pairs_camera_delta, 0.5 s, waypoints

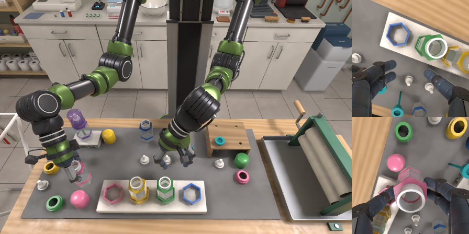R -318 168 627, -2 66 75, -47 -67 58, 44, tips 0 -31 145, 12 31 146, -12 31 146. L -3 149 635, 1 74 67, -96 19 -20, 48, tips 0 33 145, 12 -33 146, -12 -32 146. Base. Camera 734, 2 -66 -75

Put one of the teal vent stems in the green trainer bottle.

R: position x=+104 y=+29 z=-24 rotation rx=+0.2 ry=-1.0 rz=-1.1 grip=-15 thumb thumb_x=+0 thumb_y=+16 thumb_z=-4 index index_x=+0 index_y=-14 index_z=-3 middle middle_x=+0 middle_y=-14 middle_z=-3 | L: position x=+53 y=-56 z=+77 rotation rx=+6.2 ry=-18.4 rz=-16.7 grip=-2 thumb thumb_x=+0 thumb_y=+0 thumb_z=+0 index index_x=+0 index_y=+2 index_z=+0 middle middle_x=+0 middle_y=+2 middle_z=+0 | base forward=+0 left=+0 turn_left=+0.0
